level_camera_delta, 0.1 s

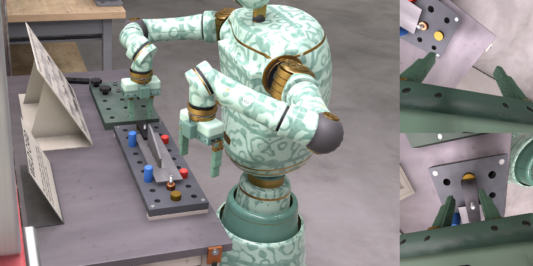R -128 874 1746, 0 100 0, 93 0 37, 45. L 47 770 1314, 1 100 0, 62 0 -79, 110. Base. Camera 965, 3 47 88, 100 -6 0

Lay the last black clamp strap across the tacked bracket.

R467499551500484500502 L500500501500500500500 B500500500
